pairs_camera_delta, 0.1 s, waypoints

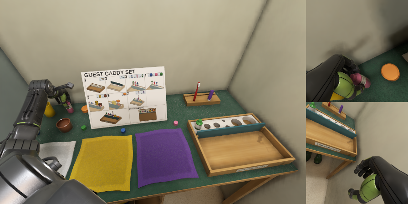R 512 278 309, 2 75 66, 28 -64 72, 42, tips 15 18 124, 21 75 125, 4 75 125, -12 76 122, -28 78 109. L -492 13 792, 1 74 67, 31 63 -71, 26, tips 15 -26 124, 21 -66 125, 4 -67 125, -12 -61 122, -28 -62 109. Base. Head 30 42. Camera 609, 0 -74 -67

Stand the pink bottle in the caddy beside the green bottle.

R: position x=+0 y=+0 z=-1 rotation rx=+0.3 ry=+0.0 rz=+0.1 grip=+1 thumb thumb_x=+0 thumb_y=-1 thumb_z=+0 index index_x=+0 index_y=+0 index_z=+0 middle middle_x=+0 middle_y=+1 middle_z=+0 ring ring_x=+0 ring_y=+0 ring_z=+0 little little_x=+0 little_y=+0 little_z=+0 | L: position x=+1 y=-30 z=-27 rotation rx=+0.2 ry=+0.0 rz=+0.1 grip=-15 thumb thumb_x=+0 thumb_y=-8 thumb_z=-2 index index_x=+0 index_y=+5 index_z=-1 middle middle_x=+0 middle_y=+4 middle_z=-2 ring ring_x=+0 ring_y=+0 ring_z=+0 little little_x=+0 little_y=+0 little_z=+0 | base forward=+0 left=+0 turn_left=+0.0 | head pan=-0.1 tilt=+0.0
